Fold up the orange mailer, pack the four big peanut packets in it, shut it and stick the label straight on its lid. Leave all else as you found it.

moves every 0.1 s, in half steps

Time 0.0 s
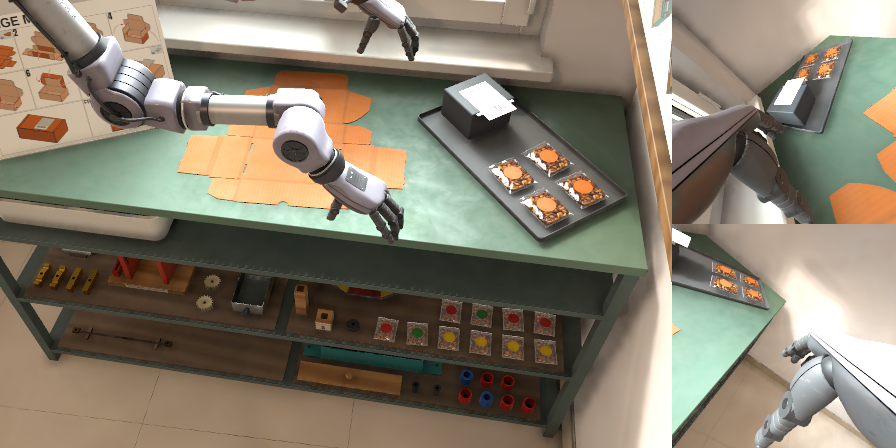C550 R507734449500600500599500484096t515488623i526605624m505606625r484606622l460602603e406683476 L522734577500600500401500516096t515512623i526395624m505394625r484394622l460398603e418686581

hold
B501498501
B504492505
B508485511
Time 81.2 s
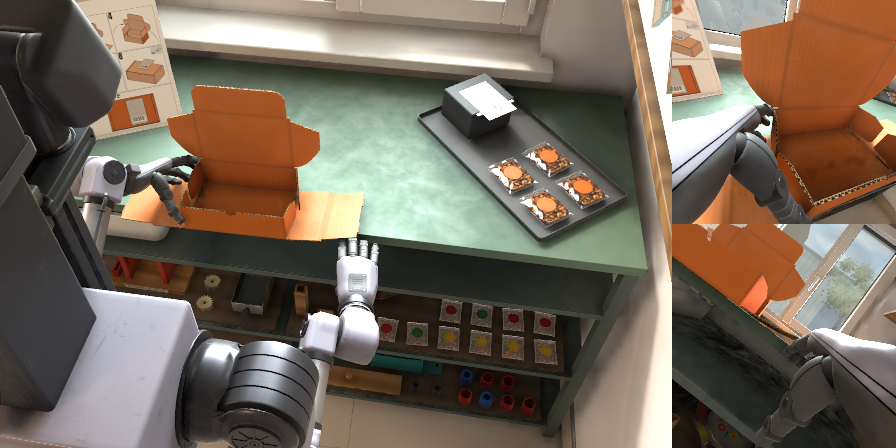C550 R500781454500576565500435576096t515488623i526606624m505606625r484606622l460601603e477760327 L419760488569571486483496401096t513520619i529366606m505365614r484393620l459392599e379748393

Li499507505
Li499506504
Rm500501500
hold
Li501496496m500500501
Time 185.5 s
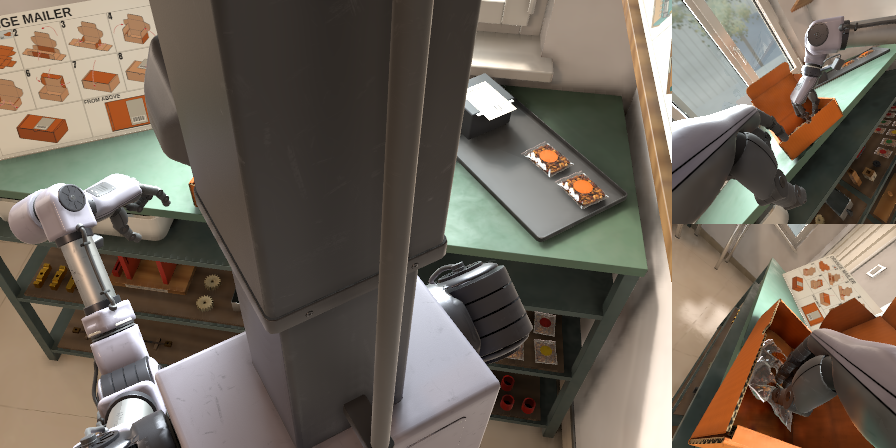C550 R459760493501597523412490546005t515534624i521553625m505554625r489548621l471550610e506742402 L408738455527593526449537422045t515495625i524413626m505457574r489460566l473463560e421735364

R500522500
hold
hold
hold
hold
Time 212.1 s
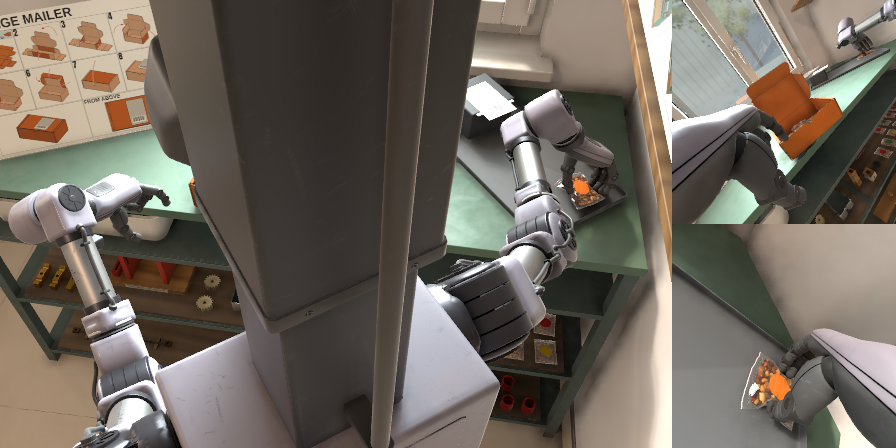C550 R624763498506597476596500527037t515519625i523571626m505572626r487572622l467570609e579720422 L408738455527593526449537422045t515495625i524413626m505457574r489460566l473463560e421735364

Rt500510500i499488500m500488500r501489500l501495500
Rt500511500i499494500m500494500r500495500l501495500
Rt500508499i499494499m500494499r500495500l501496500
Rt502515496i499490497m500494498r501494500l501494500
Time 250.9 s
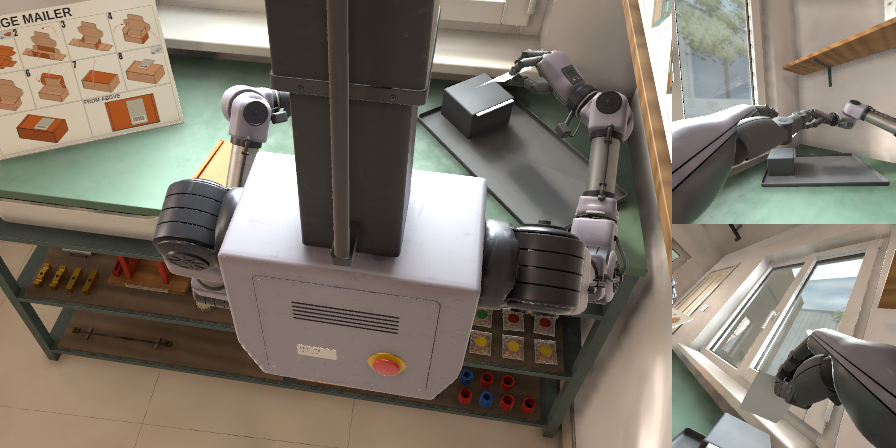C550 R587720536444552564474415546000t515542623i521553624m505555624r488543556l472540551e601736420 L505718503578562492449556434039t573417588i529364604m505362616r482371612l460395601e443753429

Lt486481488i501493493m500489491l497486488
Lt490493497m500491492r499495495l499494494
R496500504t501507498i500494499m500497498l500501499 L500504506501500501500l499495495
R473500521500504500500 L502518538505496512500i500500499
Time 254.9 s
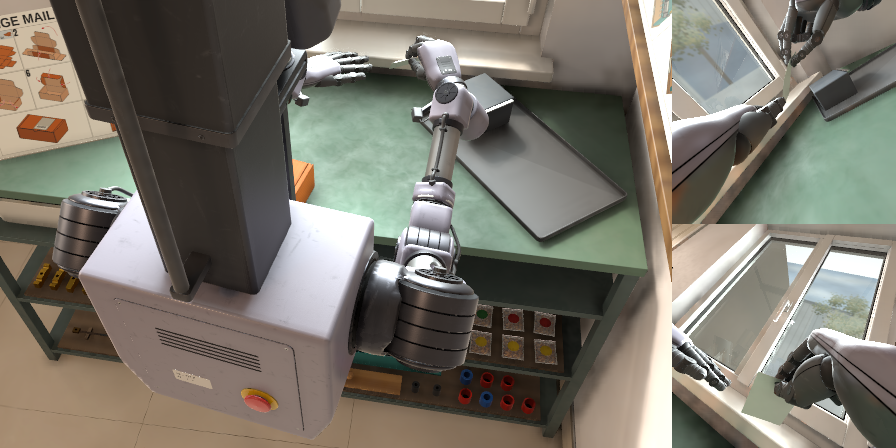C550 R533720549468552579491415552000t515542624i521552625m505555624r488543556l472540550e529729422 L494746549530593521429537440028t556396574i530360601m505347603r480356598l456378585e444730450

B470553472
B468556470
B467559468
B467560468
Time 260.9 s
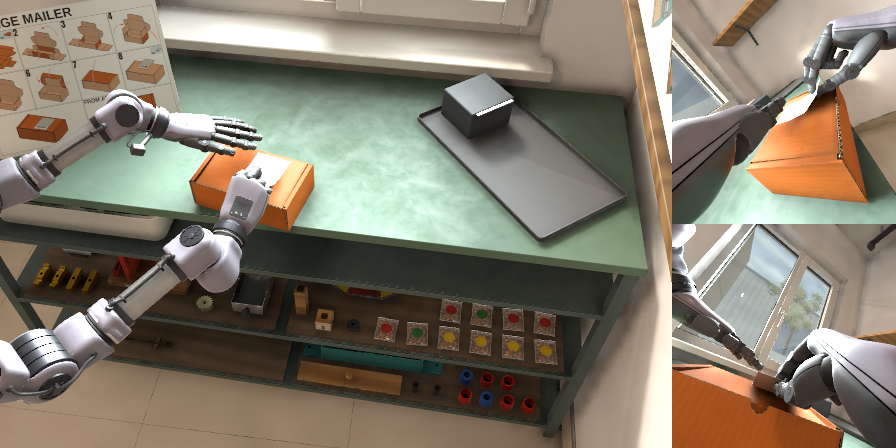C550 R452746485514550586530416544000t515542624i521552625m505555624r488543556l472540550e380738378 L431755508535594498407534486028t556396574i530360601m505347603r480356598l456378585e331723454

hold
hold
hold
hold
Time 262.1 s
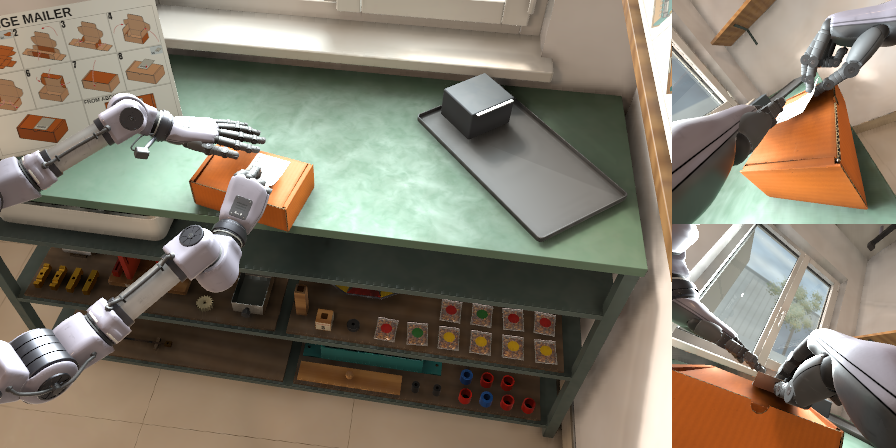C550 R452746485514550586530416544000t515542624i521552625m505555624r488543556l472540550e380738378 L434758506535594498407534486028t556396574i530360601m505347603r480356598l456378585e332721454

L539526484
L523522490
L510520496
L504512499
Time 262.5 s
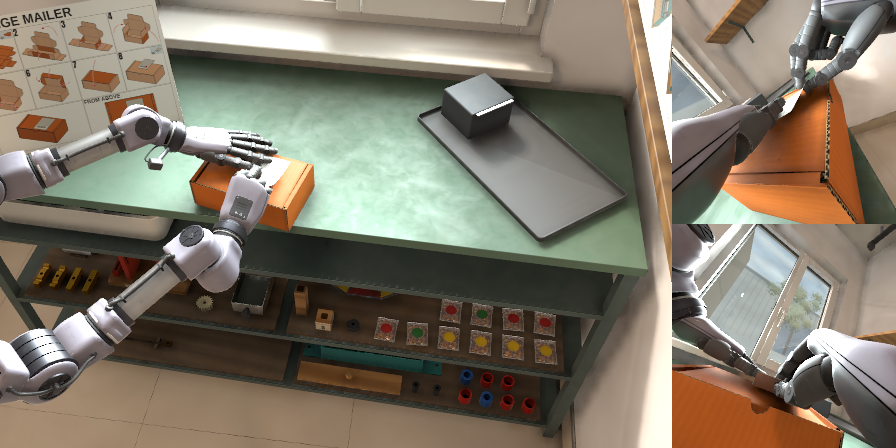C550 R452745484514550586530416544000t515542624i521552625m505555624r488543556l472540550e380738378 L439762504535594498407534486028t556396574i530360601m505347603r480356598l456378585e336714455

L500510500i500497496
L500512500i500497496
Li500497495m500504504
Li500498496m500500499
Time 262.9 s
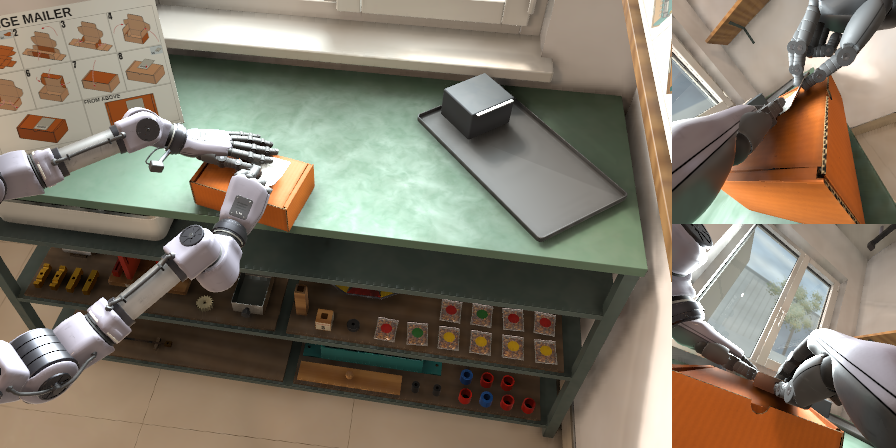C550 R452745485514550586530416544000t515542624i521552625m505555624r488543556l472540550e380738378 L439763505536593498407535486029t556396574i530358599m505347603r480356598l456378585e336714455

Li500498496m500504504
Li500498495m500499498
Lm500499497
Li500499498m500499497
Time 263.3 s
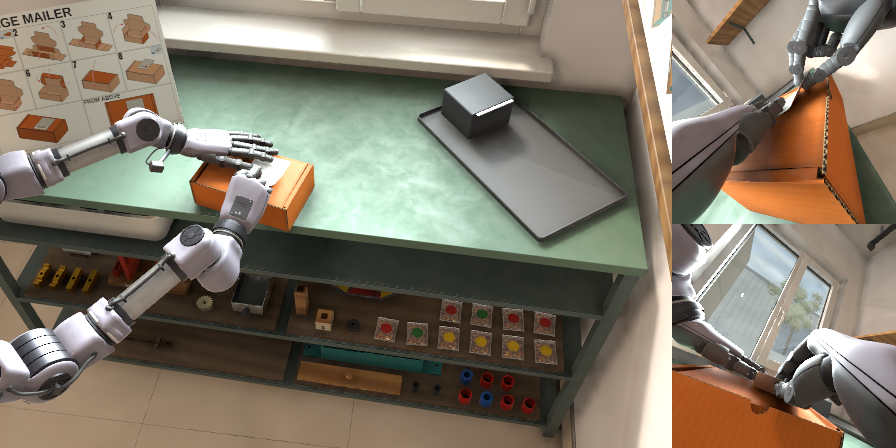C550 R452745485514550586530416544000t515542624i521552625m505555624r488543556l472540550e380738378 L439763505536593498407535486029t556396574i530357595m505347603r480356598l456378585e336714455

Li499504506m500499497
Li499504506m500499498
Li499506507
Li499509509
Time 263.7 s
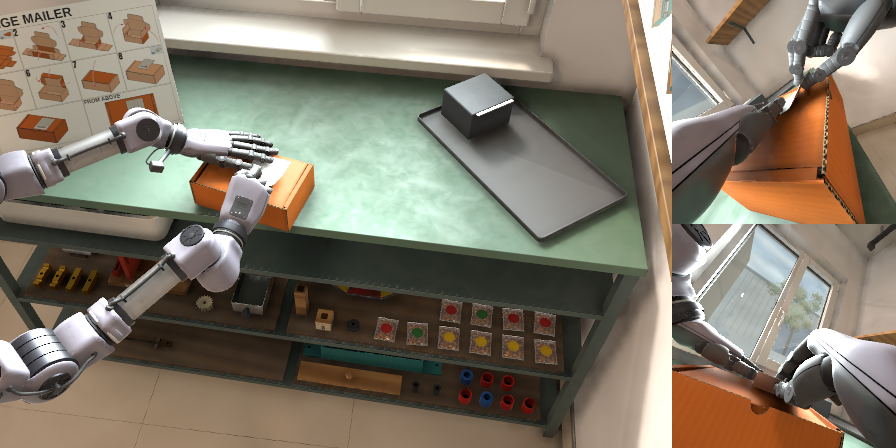C550 R452745485514550586530415544000t515542624i521552625m505555624r488543556l472540550e380738378 L439763505536593498407535486028t556396574i530358599m505347602r480356598l456378585e336714455

Li499507508m500499498
Lm500499498
Lm500499497
Lm500499497
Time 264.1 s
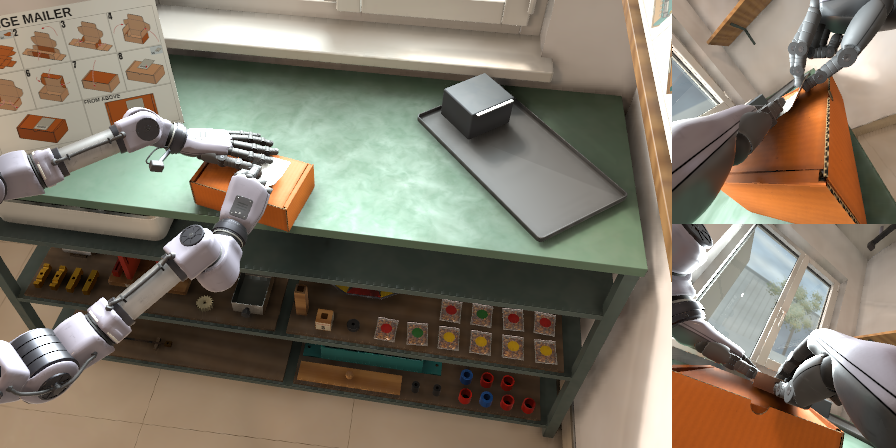C550 R452745485514550586530415544000t515542624i521552625m505555624r488543556l472540550e380738378 L439763505536593498408536486027t556396574i530360601m505348604r480356598l456378585e336714455

Li499505505
Rt501508497m500498499
Lm501498497
Lm501498497
Lm501498497
Rt501506498i500495498m500499500 Li499504504m501498496
Rt500502500i500498500 Li499504504m501498496
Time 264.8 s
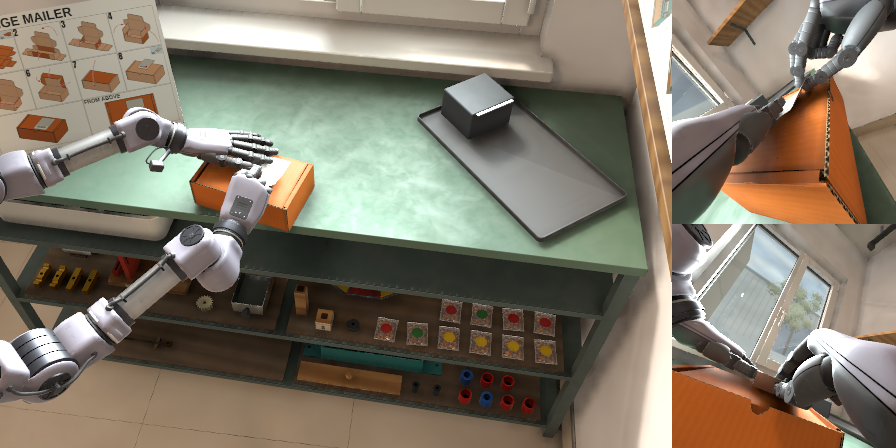C550 R452745485514550586530415544000t515542624i521552625m505555624r488543556l472540550e380738378 L439763505537593498408536486027t556396574i530361602m505348604r480356598l456378585e336714455

R500498497t500499500i500501500m500501500 Li499504504m501498496
Li499504504m501498497
R497498494t500499500i500501500m500501500 Li499505505m500498496
R495496486t500499500i500501500m500502500
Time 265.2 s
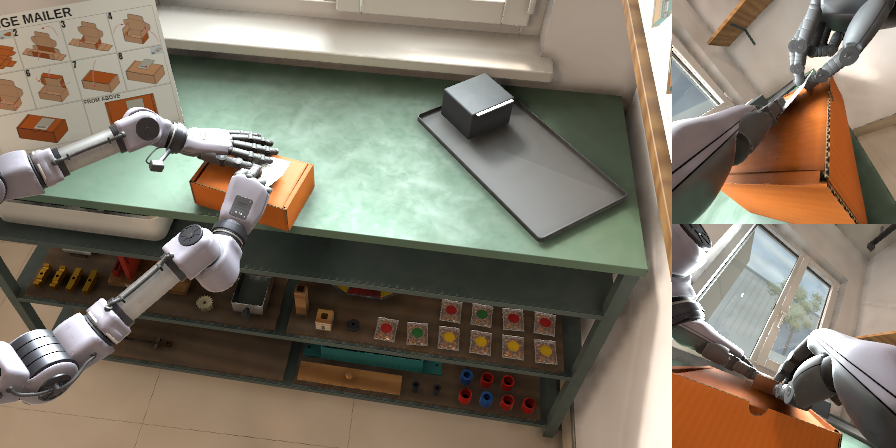C550 R452745484514550586530415544000t515539624i521554625m505556624r488543556l472540550e380739377 L439763505537593498408536486026t556396574i530361602m505348604r480356598l456378585e336714455

R490494477t500497500i500503500m500503500
R489494470t500493499i501508500m500507500r500499503l500499502
R489492467t501492499r500499505l501498505
R492484459t501492500m500503501r500499505l501497506
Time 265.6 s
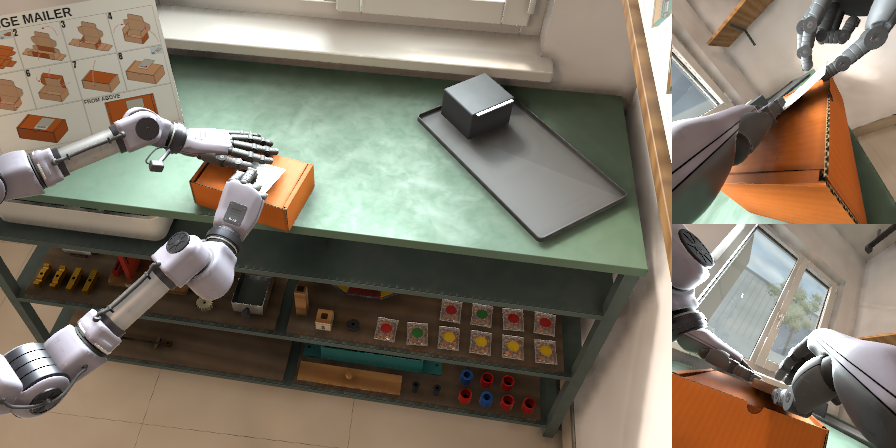C550 R450743478514550586530416544014t515532623i522561625m505562624r488542559l473539554e376743374 L439763505537593498408536487026t556396574i530361603m505348604r480356598l456378585e336714455

R498474450i500503500r500499506l501498506
R514456450t500496501m500500501r500499505
R531436451t500498500r500499504l500500503
R542424451t500499500 Lm500498496
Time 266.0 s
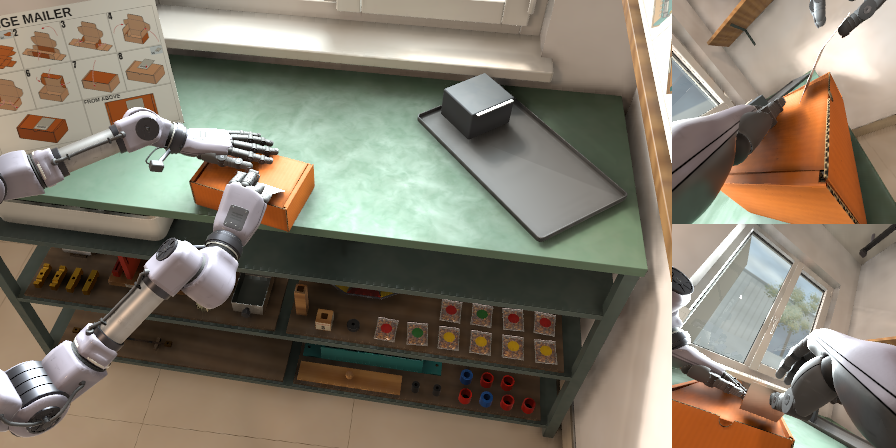C550 R454731466514550586530416544020t515528624i522563625m505562626r489541565l473537559e377745367 L439763505537593498408536486026t556396574i530361603m505348604r480356598l456378585e336714455

R545424454t500501500r500499501
R527454473t500502500
R509486492t500503500
R499500501
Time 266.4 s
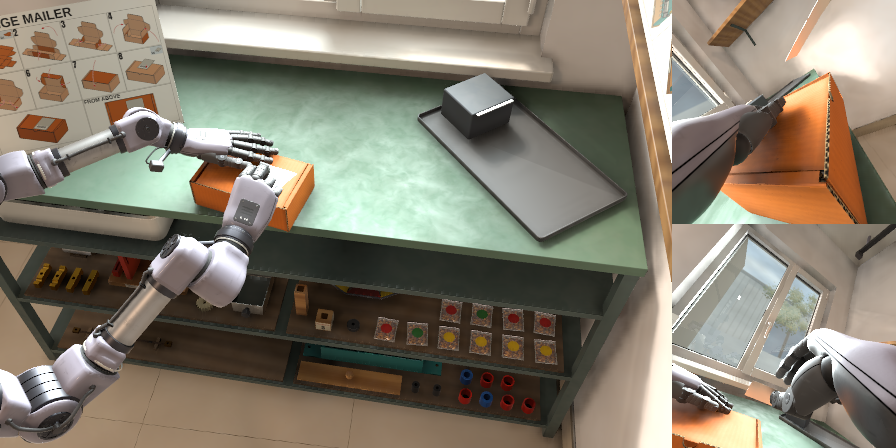C550 R459723462514550586530416544018t515530624i522563625m505562626r489540566l473537559e383743364 L439763505537593498408536486026t556396574i530361603m505348604r480356598l456378585e336714455

Rt499502500
hold
Rt499501501
Rt500501501
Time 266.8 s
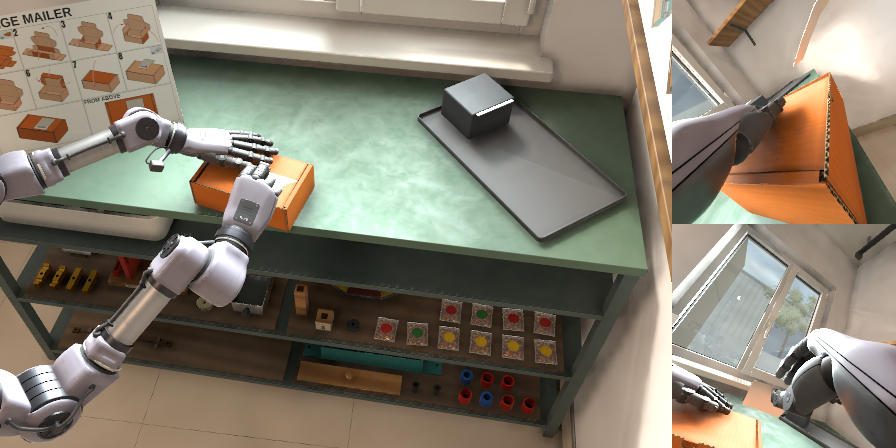C550 R459723462514550586530416544017t514531625i522563625m505562626r489540566l473537559e383743364 L439763505537593498408536486026t556396574i530361603m505348604r480356598l456378585e336714455

hold
hold
hold
hold
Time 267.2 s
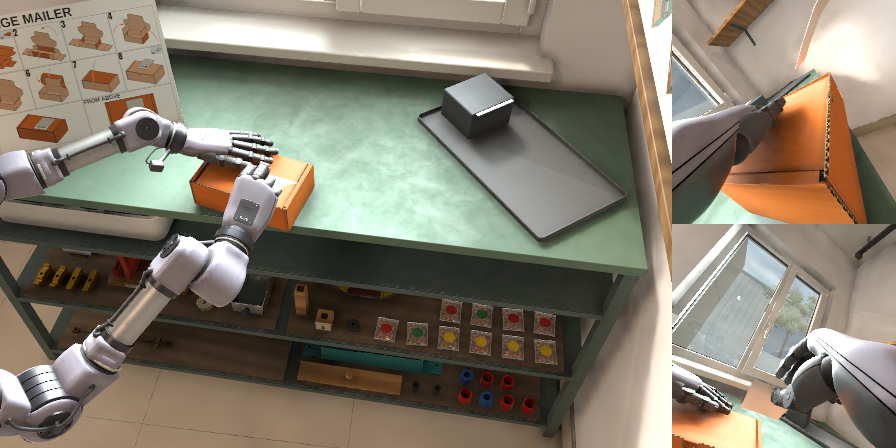C550 R459723462514550586530416544016t515532625i522563625m505562626r489540566l473537559e383743364 L439763505537593498408536486026t556396574i530361603m505348604r480356598l456378585e336714455

Rt501500499
hold
hold
hold
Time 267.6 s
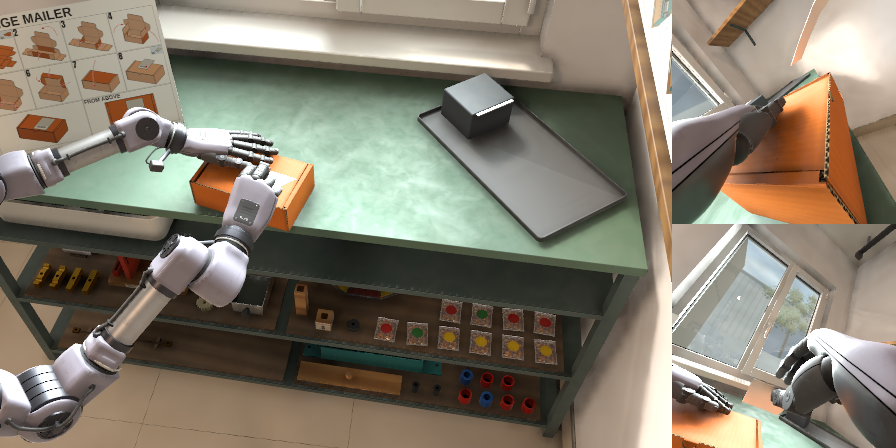C550 R459723462514550586530416544016t515532624i522563625m505562626r489540566l473537559e383743364 L439763505537593498408536486026t556396574i530361603m505348604r480356598l456378585e336714455

hold
hold
R496502514 L487488501500502506500i501495494m500498497
R493506531t499499500 L474468501501504510500i501495493
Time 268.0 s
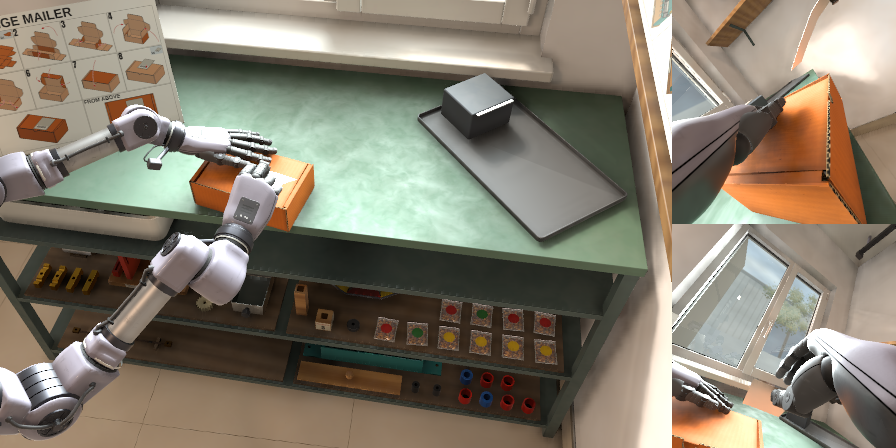C550 R459723464514550586530415544016t515532624i522563625m505562626r489540566l473537559e383743365 L438761504535594498407535488026t556396574i530362603m505349605r480356598l456378585e336715455

R488510546 L450458507503506516500i501493492
R484514554 L430458512505512520500i500496495
R482514554 L417464513504514523500m500497497
R482518554 L422466511504514523500
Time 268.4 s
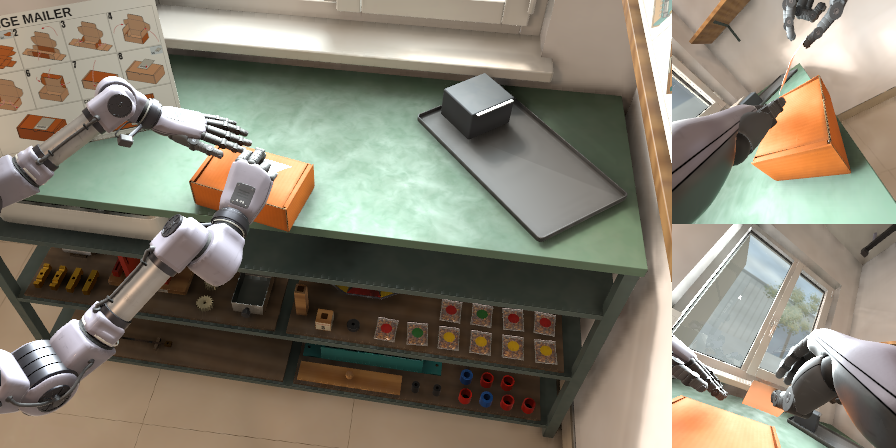C550 R455726475513550586530416544017t515531624i522563625m505562626r489540566l473537559e381740374 L422752507522598500402522496028t556396574i530359599m505348604r480356598l456378585e331723454

R485522552 L452480506i500500499m500497496
R489524550 L483492502500504506500m500498497
R492528545 Li500499499m500499499
R497528538 Li500499499m500501500
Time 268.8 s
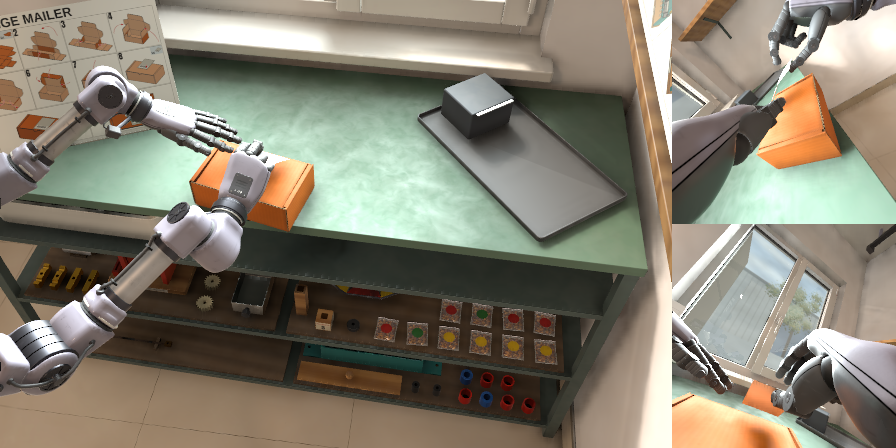C550 R453732486514550586530415544017t515531624i522563625m505562626r489540566l473537559e380736380 L418751508517598500402517500029t556396574i530360601m505345601r480356598l456378585e329724455

R497528521
R498524504t501501501 Li500498498m500501501
R499524496497500500500 Li500498497
R499522493496500501500 Li500499498
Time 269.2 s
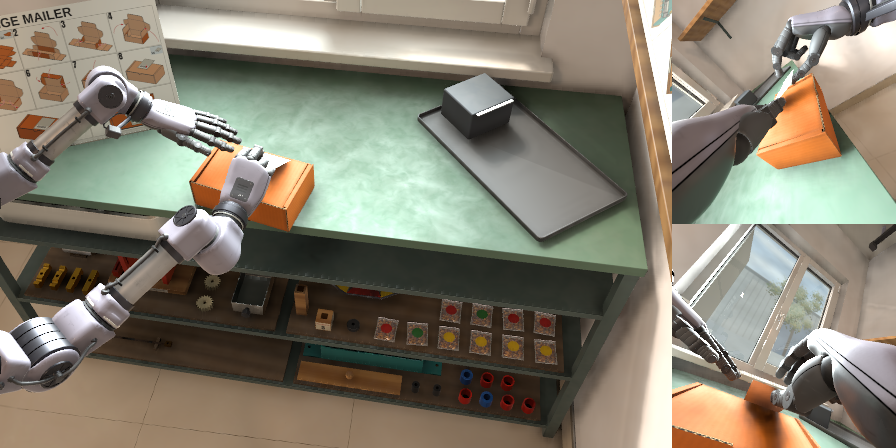C550 R453737487514551585530416545016t515531625i522563625m505562626r489540566l473537559e380735381 L418751507517599500401517500029t556396574i530359600m505346602r480356598l456378585e329724456

R499520493494500503500
R497520494493500504500 L503500500i500500499
R497520497490500504500t500500499 L519502494i500500499
R499520499486500505500 L536504486i500496495
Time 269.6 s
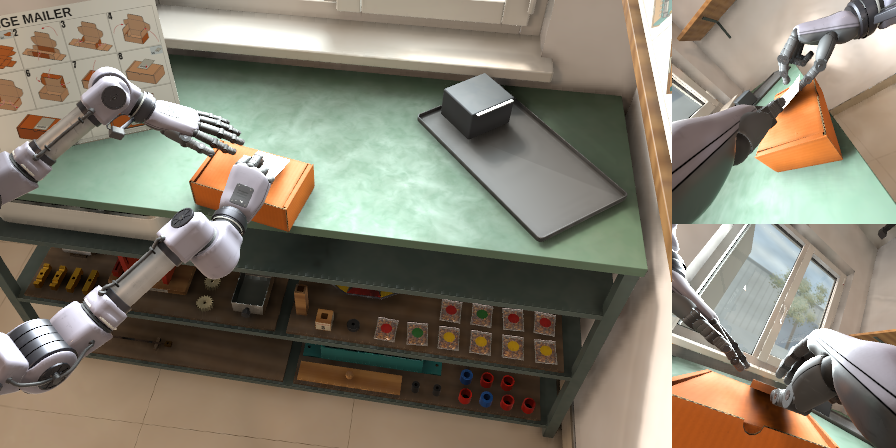C550 R452742486512556582533420550016t516532625i522563625m505562626r489540566l473537559e379736381 L420751507517599499401517499027t556396574i530362603m505347602r480356598l456378585e330723455

R503516500484500506500 L542506484
R503514503486500505500 L539506484
R500508503491500502500t499499500 L523504490
hold
